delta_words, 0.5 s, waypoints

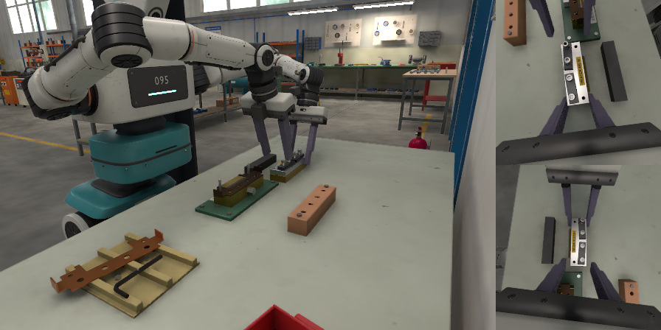R 72 252 831, 20 95 25, 78 0 -62, 60. L 147 315 952, -18 94 -30, -86 0 52, 48. Base. Camera 1137, -1 33 95, 100 3 0

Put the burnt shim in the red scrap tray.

R left 20 up 8 near 9 tipnear 3 cw 33 tipleft 2 L up 1 tipaway 0 close 10 B500500500
